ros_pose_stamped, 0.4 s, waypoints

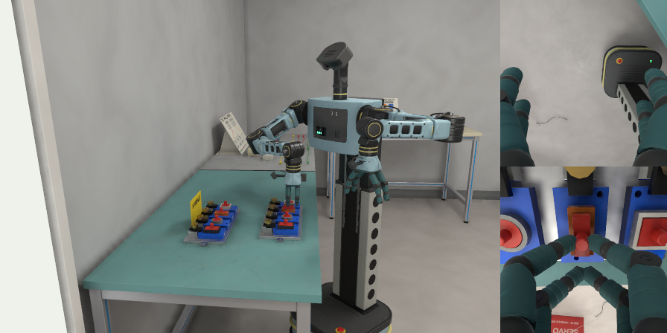R 375 45 72, 0 -2 -100, -71 -70 2, 7, tips 19 -13 130, 19 10 131, -19 5 130, -19 -5 130. L 373 400 199, 0 0 -100, 0 -100 0, 112, tips 19 66 131, 19 -66 131, -19 -66 131, -19 66 131. Base. Camera 1412 1162 621, -57 -78 -25, -80 60 -3
right_pose: {position: {x: 0.3752, y: 0.0446, z: 0.0723}, orientation: {x: 0.923, y: -0.385, z: 0.002, w: 0.010}}
right_gripper: {position: 0.0073}
right_thumb: {thumb_x: 0.0186, thumb_y: -0.0130, thumb_z: 0.1305}
right_index: {index_x: 0.0186, index_y: 0.0105, index_z: 0.1308}
right_middle: {middle_x: -0.0186, middle_y: 0.0055, middle_z: 0.1298}
right_ring: {ring_x: -0.0186, ring_y: -0.0052, ring_z: 0.1298}
left_pose: {position: {x: 0.3728, y: 0.4001, z: 0.1987}, orientation: {x: 1.000, y: 0.001, z: -0.001, w: 0.000}}
left_gripper: {position: 0.1117}
left_thumb: {thumb_x: 0.0186, thumb_y: 0.0661, thumb_z: 0.1310}
left_index: {index_x: 0.0186, index_y: -0.0661, index_z: 0.1310}
left_middle: {middle_x: -0.0186, middle_y: -0.0661, middle_z: 0.1310}
left_ring: {ring_x: -0.0186, ring_y: 0.0661, ring_z: 0.1310}
base: {forward: 0.0000, left: 0.0000, turn_left: 0.000}

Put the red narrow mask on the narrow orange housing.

right_pose: {position: {x: 0.3753, y: 0.0438, z: 0.0606}, orientation: {x: 0.923, y: -0.385, z: 0.002, w: 0.010}}
right_gripper: {position: 0.0000}
right_thumb: {thumb_x: 0.0186, thumb_y: -0.0016, thumb_z: 0.1261}
right_index: {index_x: 0.0186, index_y: -0.0101, index_z: 0.1201}
right_middle: {middle_x: -0.0186, middle_y: -0.0101, middle_z: 0.1210}
right_ring: {ring_x: -0.0186, ring_y: 0.0103, ring_z: 0.1209}
left_pose: {position: {x: 0.3728, y: 0.4000, z: 0.1987}, orientation: {x: 1.000, y: 0.001, z: -0.001, w: 0.000}}
base: {forward: 0.0000, left: -0.0001, turn_left: 0.000}
